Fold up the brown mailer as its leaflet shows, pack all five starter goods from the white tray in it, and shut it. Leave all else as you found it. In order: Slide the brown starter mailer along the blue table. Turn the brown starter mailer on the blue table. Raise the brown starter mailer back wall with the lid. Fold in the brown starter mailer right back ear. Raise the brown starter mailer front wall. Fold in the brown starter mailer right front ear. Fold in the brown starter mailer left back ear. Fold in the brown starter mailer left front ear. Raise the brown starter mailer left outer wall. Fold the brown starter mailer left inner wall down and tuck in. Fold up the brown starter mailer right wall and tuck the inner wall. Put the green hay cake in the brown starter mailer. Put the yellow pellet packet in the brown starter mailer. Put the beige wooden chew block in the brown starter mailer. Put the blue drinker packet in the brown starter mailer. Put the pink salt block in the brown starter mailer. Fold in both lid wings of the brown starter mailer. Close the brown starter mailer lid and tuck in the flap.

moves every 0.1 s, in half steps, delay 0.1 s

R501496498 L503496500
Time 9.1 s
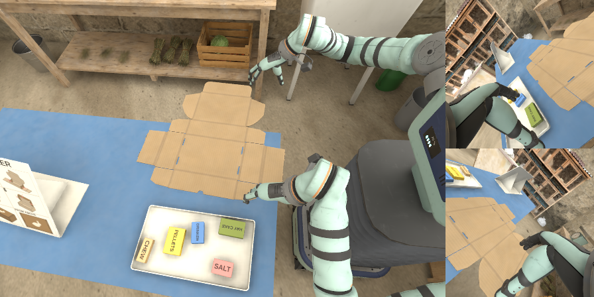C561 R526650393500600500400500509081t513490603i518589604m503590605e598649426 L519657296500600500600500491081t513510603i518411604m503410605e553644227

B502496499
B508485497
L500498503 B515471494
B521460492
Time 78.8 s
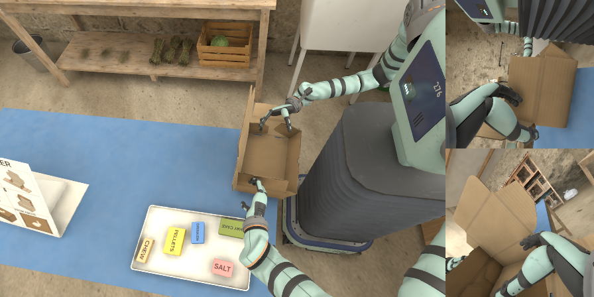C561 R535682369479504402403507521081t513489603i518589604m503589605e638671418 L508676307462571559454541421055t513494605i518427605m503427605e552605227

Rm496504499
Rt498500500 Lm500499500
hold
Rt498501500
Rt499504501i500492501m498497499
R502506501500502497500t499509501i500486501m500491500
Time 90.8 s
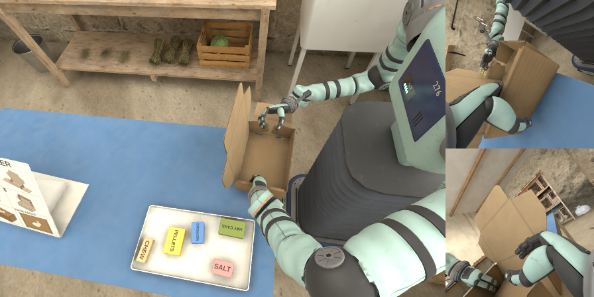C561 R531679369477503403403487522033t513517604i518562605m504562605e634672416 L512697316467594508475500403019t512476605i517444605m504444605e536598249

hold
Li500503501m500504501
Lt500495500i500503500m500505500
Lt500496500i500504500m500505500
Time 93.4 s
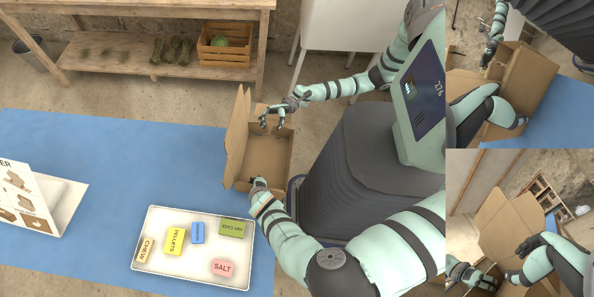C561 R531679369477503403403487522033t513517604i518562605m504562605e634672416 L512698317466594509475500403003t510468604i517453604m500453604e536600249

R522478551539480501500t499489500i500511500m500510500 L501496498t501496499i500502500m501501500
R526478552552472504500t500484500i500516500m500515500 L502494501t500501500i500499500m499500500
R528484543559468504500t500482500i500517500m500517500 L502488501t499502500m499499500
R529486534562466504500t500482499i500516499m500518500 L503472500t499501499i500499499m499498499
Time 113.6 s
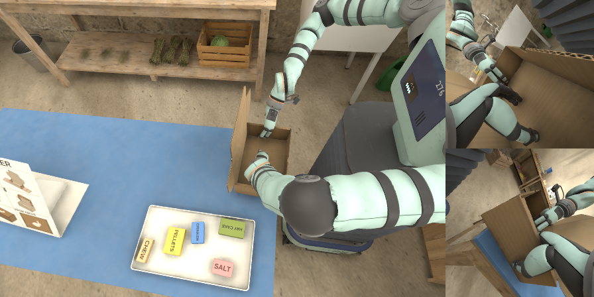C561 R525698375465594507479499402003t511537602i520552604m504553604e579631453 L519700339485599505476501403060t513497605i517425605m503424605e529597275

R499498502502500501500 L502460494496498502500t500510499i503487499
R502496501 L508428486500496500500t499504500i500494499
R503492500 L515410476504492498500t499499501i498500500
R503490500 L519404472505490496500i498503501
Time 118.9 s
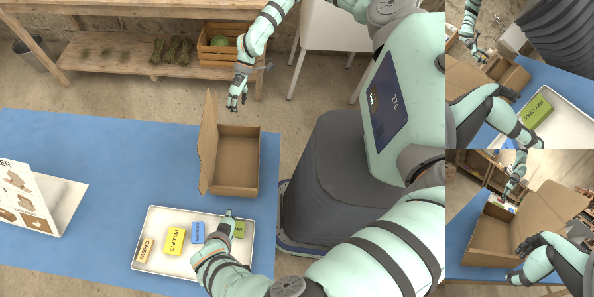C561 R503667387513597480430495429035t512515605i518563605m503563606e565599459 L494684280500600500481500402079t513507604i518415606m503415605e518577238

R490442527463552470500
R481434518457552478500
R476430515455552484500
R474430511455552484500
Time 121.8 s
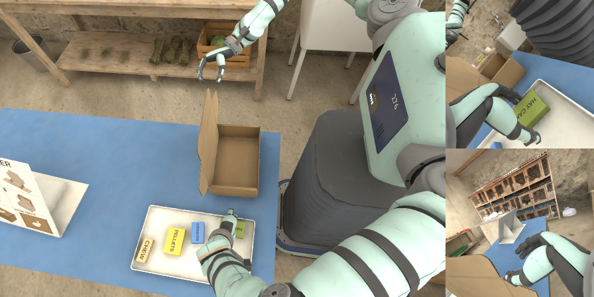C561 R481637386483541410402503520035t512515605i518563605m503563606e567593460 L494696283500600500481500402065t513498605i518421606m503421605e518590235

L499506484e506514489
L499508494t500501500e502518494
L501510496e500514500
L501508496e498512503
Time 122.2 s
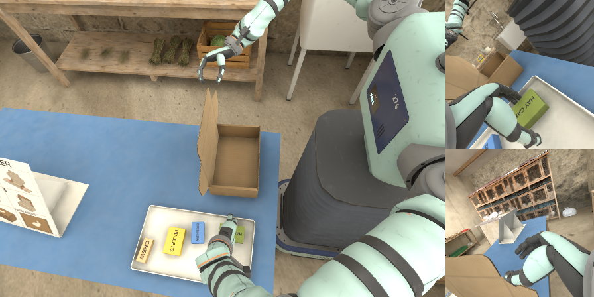C561 R481637386483541410402503520035t512515605i518563605m503563606e567593460 L494697280500600500481500402067t513501604i518421605m503421605e519593233

L501504498
hold
hold
hold
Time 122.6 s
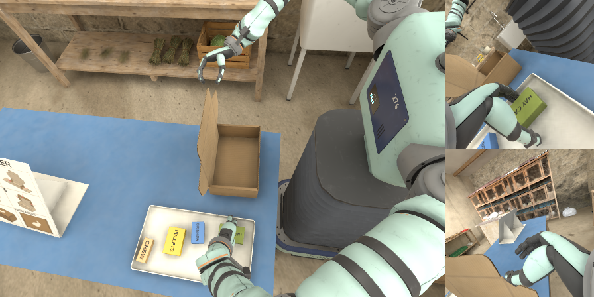C561 R481637386483541410402503520035t512515605i518563605m503563606e567593460 L494699280500600500481500402067t513501605i518421605m503421605e519594234

hold
hold
L503496500
hold
L503496500
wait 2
Lt500497500i500503500m500503500
Lt500492500i500509500m500508500
Lt500488500i500512500m500512500
Lt500497500i500502500m500501500
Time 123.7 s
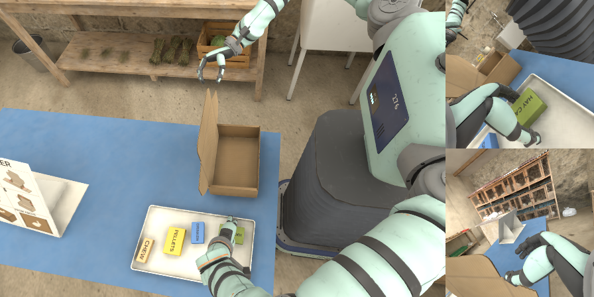C561 R481637386483541410402503520035t512515605i518563605m503563606e567593460 L494699280500600500481500402062t513498605i518424605m503424605e519594234

Lt500492500i500504500m500502500
Lt500498500i500503500m500503500
Lt500496500
Lt500499500i500501500m500500499
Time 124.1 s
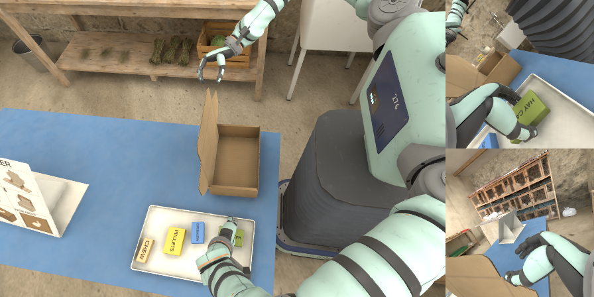C561 R481637386483541410402503520035t512515605i518563605m503563606e567593460 L494699280500600500481500402048t513491605i518430605m503430605e519594234

Lt500493500i500503500m500499500
Lt500489499i499506500m500501500
hold
Lt501490498i500508499m500505499
Lt501490499i500509499m500506499
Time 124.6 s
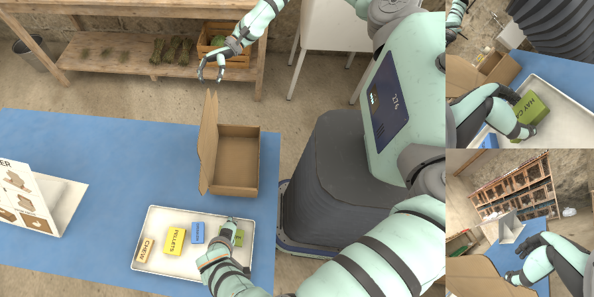C561 R481637386483541410402503520035t512515605i518563605m503563606e567593460 L494699280500600500481500402045t513488605i517431606m503430605e519594234

hold
Lt501489499
L503492500
L503462502500498500500
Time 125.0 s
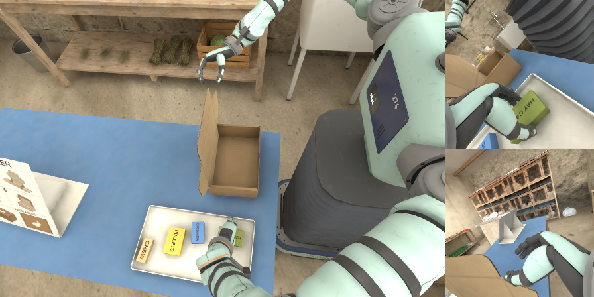C561 R481637386483541410402503520035t512515605i518563605m503563606e567593460 L494698280500600500481500402045t513489605i518432605m503432605e519594233

L502432504500494500500
L502432517500476500500e519452482
L504448535500454500500t501490499i500506500m500503500e518464483
L503460547500440500500
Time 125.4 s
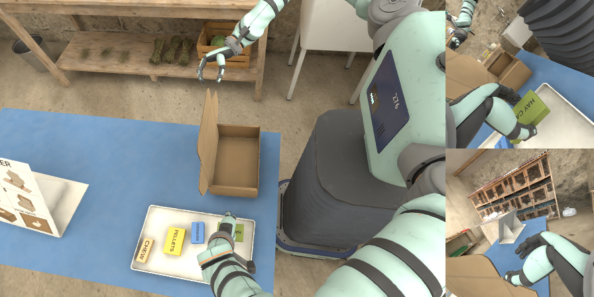C561 R481637386483541410402503520035t512515605i518563605m503563606e567593460 L494686284499600500500500400045t513489605i518432605m503432605e522583230

L503470550501434498500
L503470552503432500500
L503470552502430501500
L502470551500430500500
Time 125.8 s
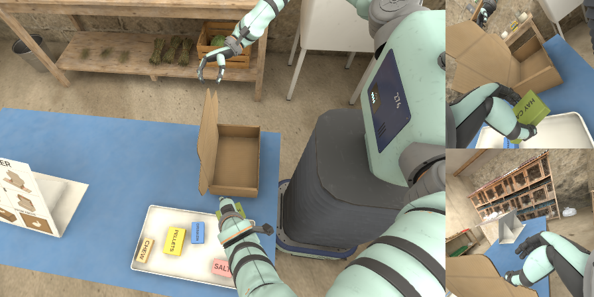C561 R481637386483541410402503520035t512515605i518563605m503563606e567594460 L495680296500600501549500413045t513489605i518432606m503431605e522579232

L503470552500432500500
L505476564499438502500
L507484578499444502500
L510492600500452500500e448528601
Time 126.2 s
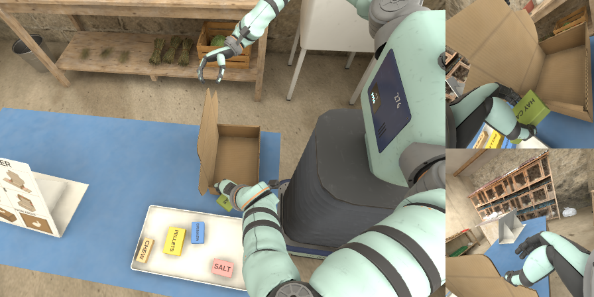C561 R481637386483541410402503520035t512515605i518563605m503563606e567594460 L495675310500600500584500446045t513489605i518432606m503431605e516582241

L511500616502460501500e449530629
L511502623500462503500e460528645
L513500624499462502500e476524649
L515506621500464500500e493528644
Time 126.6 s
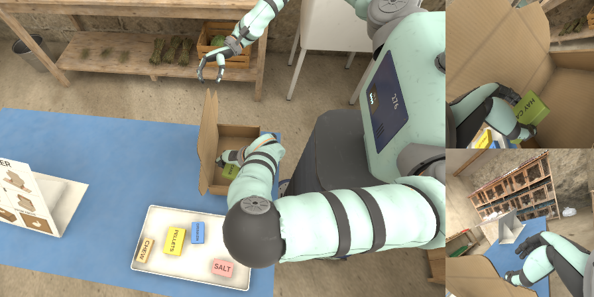C561 R481637386483541410402503520035t512515605i518563605m503563606e567593460 L498676336500600500596499473045t513489605i518432606m503431605e507587272

L515512611502468501500e506532629
L510538580502478501500e512548598
L507564548502490501500
L502574524
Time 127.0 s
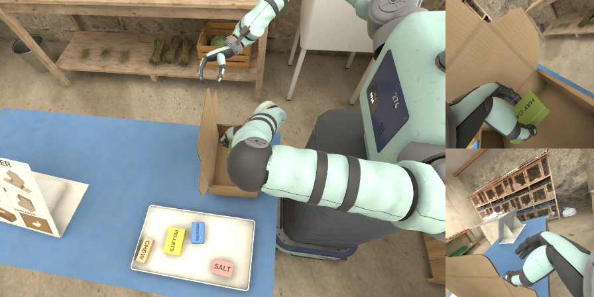C561 R481637387483541410402503520035t512515605i518563605m503563606e567593460 L500685355501600500600499490045t513489605i518432606m503431605e509597294

L500572510e512576514
L500558503e511574496
L501538498e508562486
L502520494e504536488
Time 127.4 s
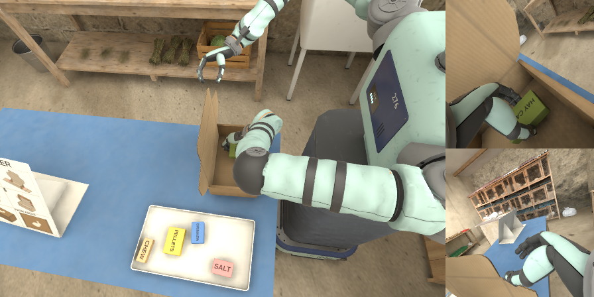C561 R481637386483541410402503520035t512515605i518563605m503563606e567593460 L500698358500600500600500490045t513489605i518432606m503431605e511612294

Le501514496
hold
hold
hold
hold
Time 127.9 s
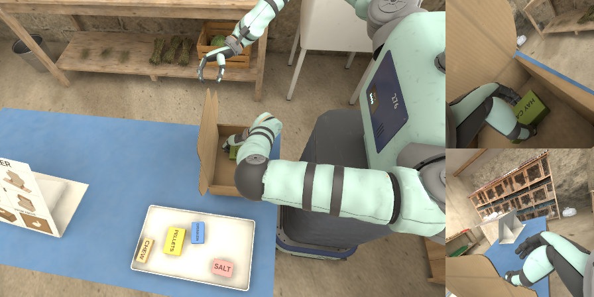C561 R481637387483541410402503520035t512515605i518563605m503563606e567593460 L500699357500600500599500490045t513489605i518432606m503431605e511613293

L501496496
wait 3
L501498498t500495500i500504500m500502500
Lt500501500i500501500m500501500
Li500499500m500499500
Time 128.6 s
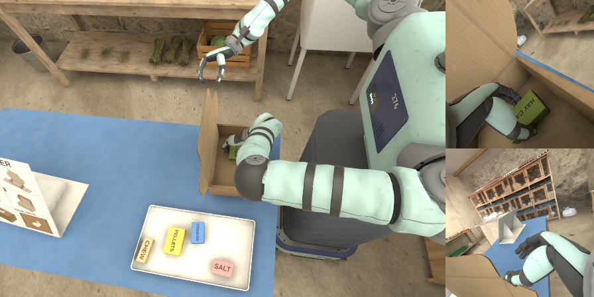C561 R481637386483541410402503520035t512515605i518563605m503563606e567593460 L500699357500600501599500490047t513491605i518432606m503431606e511613293

L502496497t500501500i500498500m500498500
L502492497t500501500i500497500m500497500
L502484497t500502500i500497500m500497500
L501452496t500508500i500492500m500492500
L500420490t500513500i500487500m500487500
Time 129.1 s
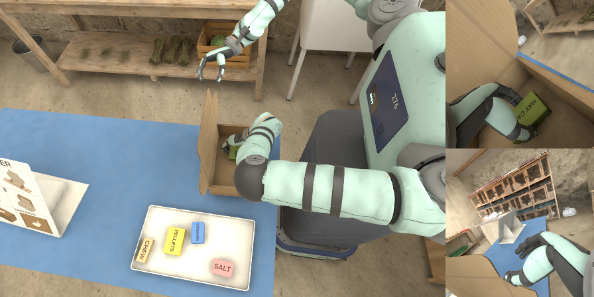C561 R481637386483541410402503520035t512515605i518563605m503563606e567593460 L500696357500600501599500490052t513492605i518428606m503428606e510610292

L498414466t500516499i500488500m500485500
L497424438i500490499e485434444
L494452404
L491478378
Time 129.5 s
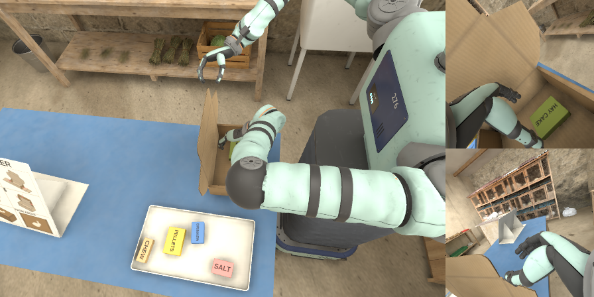C561 R481637387483541410402503520035t512515605i518563605m503563606e567593460 L499679348500600501599500490081t513509604i518414605m503413606e507597279

L490492366
L489494364498502499500e518476379
L489494367e529472380
L491494368e542474379
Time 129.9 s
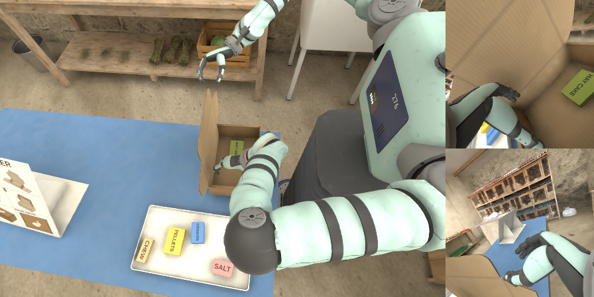C561 R481637386483541410402503520035t512515605i518563605m503563606e567594460 L496678319500600501599500488081t513509604i518412605m503412606e510591251

L488492369497502500500e555474382
L479492375e563470392
L456500395500502500500e553480425
L429508418500502500500e533486459
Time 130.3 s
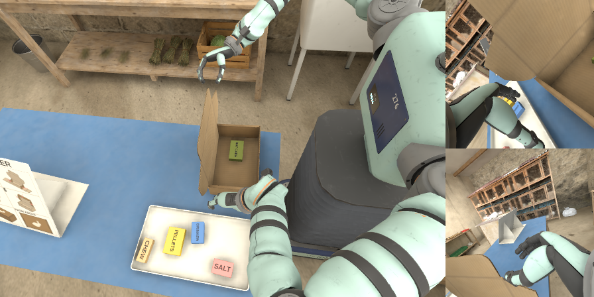C561 R481637386483541410402503520035t512515605i518563605m503563606e567594460 L492677292500600500599500487081t513509604i518412605m503412606e523586229

L403516440500502500500e506492492
L385520457500502500500e483504522
L380522463
L387518464499502502500
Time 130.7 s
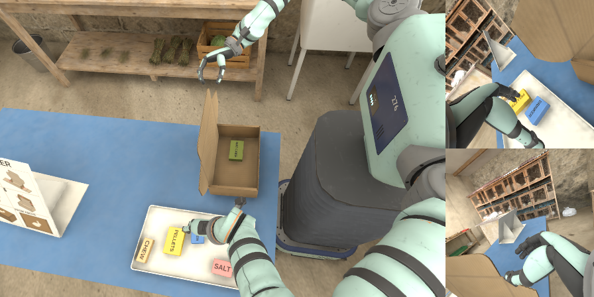C561 R481637386483541410402503520035t512515605i518563605m503563606e567593460 L469681279501600501599499485081t513509604i518412605m503412606e521586231

L434516478
L479500494
hold
hold
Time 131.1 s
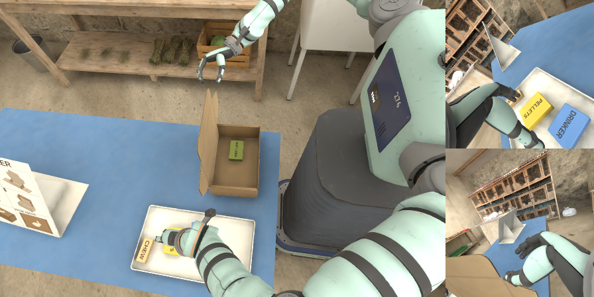C561 R481637386483541410402503520035t512515605i518563605m503563606e567593460 L457684275500600500599500484081t513509604i518412605m503412606e519587234

hold
hold
L500498503
L502498504
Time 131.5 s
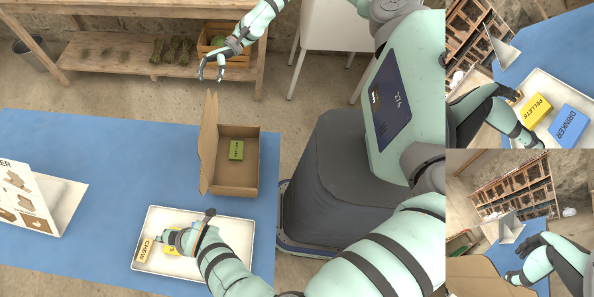C561 R481637386483541410402503520035t512515605i518563605m503563606e567594460 L457684275500600500599500484081t513509604i518412605m503412606e519588235

L503498502
hold
hold
L479520504t500494501i499505501m500502500
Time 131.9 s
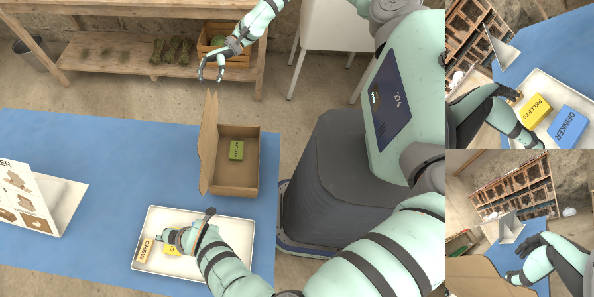C561 R481637386483541410402503520035t512515605i518563605m503563606e567594460 L457684276500600500599500484081t513509604i518412605m503412606e518588235

L460542507t500489501i499511501m500507500
L467552508t500486501i500514501m500511500
L485550504t500489500i500511500m500511500
L497540500t500491500i500508500m500511500
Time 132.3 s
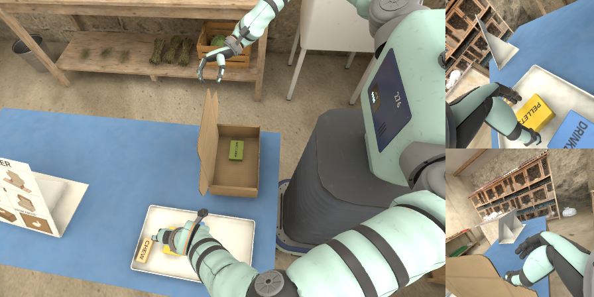C561 R481638386483541410402503520035t512515605i518563605m503563606e567593460 L450695277501600500599499484060t513496605i518426606m503422606e515597241

L501528498t500496500i500503500m500504500
L504514498t500499500i500498500m500505500
L503502500t500497500i500501500m500500499
Lt500493500i500505500m500501500
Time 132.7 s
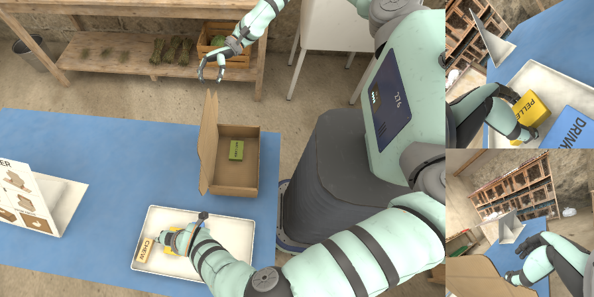C561 R481637386483541410402503520035t512515605i518563605m503563606e567593460 L450699277500600500599500485054t513493605i518427606m503427606e515601242

Lt500489499i500508499m500502499
Lt500489499m500503500
Lm500504500
Lt501489499i500508500m500505500
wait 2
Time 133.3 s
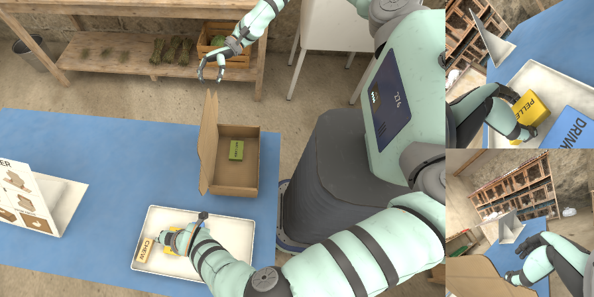C561 R481637386483541410402503520035t512515605i518563605m503563606e567593460 L450699277500600500599500485050t513491605i518429605m503428605e515601242

L501496498
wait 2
L503496500
hold
L504476501
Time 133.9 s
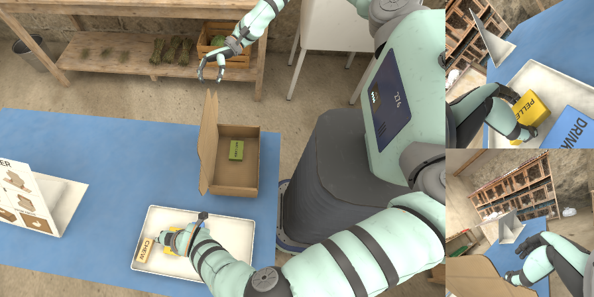C561 R481637386483541410402503520035t512515605i518563605m503563606e567593460 L450699277500600500599500485050t513491605i518429605m503428605e515601242

L507442500e500450493
L531428505500498500500e509440477
L571436515e523452459
L602448524e531464451
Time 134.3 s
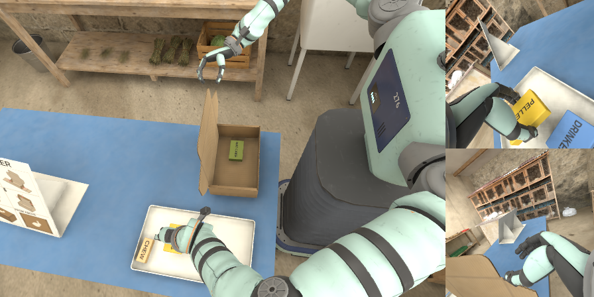C561 R481637386483541410402503520035t512515605i518563605m503563606e567593460 L457686278500600500599500485050t513491605i518429605m503428605e518591236

L617456527500498500500e531472458
L623462529e527482467
L623464532501498498500e521486476
L607470550e501496498
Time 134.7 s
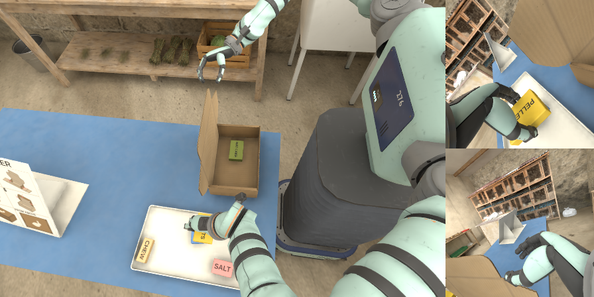C561 R481637386483541410402503520035t512515605i518563605m503563606e567594460 L483678285499600500599501487050t513491605i518429605m503428605e524586227

L576476579501498498500e472504534
L547484605e447514578
L528494620500498497500e438520603
L520502627500496497500e442524619
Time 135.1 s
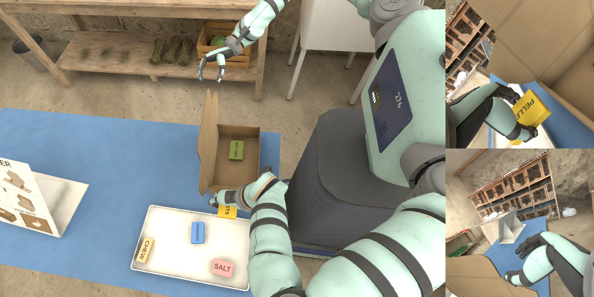C561 R481637386483541410402503520035t512515605i518563605m503563606e567594460 L494675306500600500599500488050t513491605i518429605m503428605e515588242

L517508628e454530625
L513524610e471542610
L511552576502500501500e486558582
L508572543e497568555
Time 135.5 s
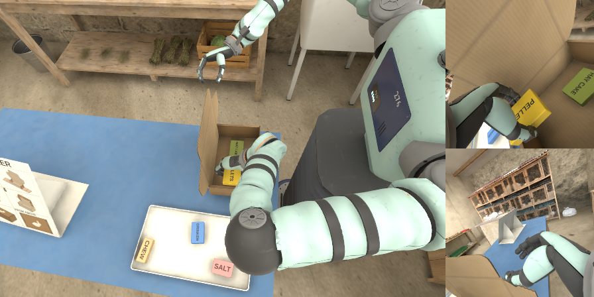C561 R481637387483541410402503520035t512515605i518563605m503563606e567593460 L497682329500600500600499490050t513491605i518429605m503428605e508597265

L503578522502500501500e504568535
L501570508e507560520
L500552500e507542510
L502530497
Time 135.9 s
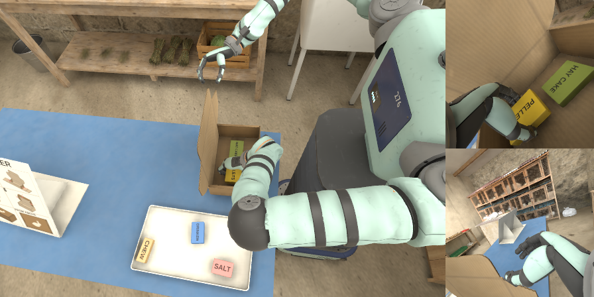C561 R481637386483541410402503520035t512515605i518563605m503563606e567593460 L497697333500600500600500490050t513491605i518429605m503428605e509609271

L502510497
hold
hold
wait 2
L501498496
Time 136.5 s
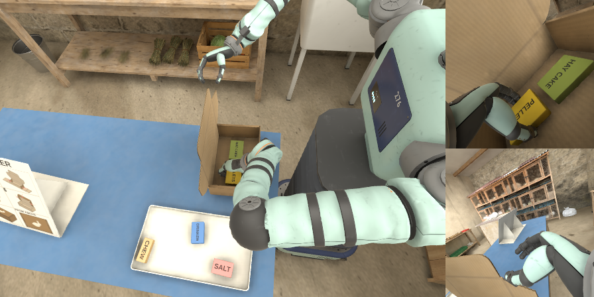C561 R481637386483541410402503520035t512515605i518563605m503563606e567594460 L497698333500600500600500490050t513491605i518429605m503428605e509611271

hold
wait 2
L501498498t501494500i499504500m500502500
Lt499500500i500501500m500501500
Lt500501500i500499500m500499500
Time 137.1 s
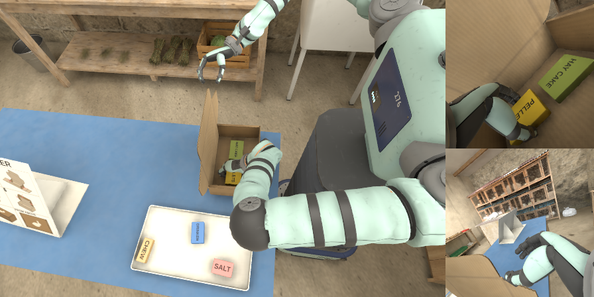C561 R481637386483541410402503520035t512515605i518563605m503563606e567594460 L497699333500600500600500490051t513492605i518429605m503428606e509611271

L502496497t500501500i500498500m500498500
L502494497t500501500i500497500m500497500
L501484498t500502500i500497500m500497500
L501452496t500506500i500495500m500495500
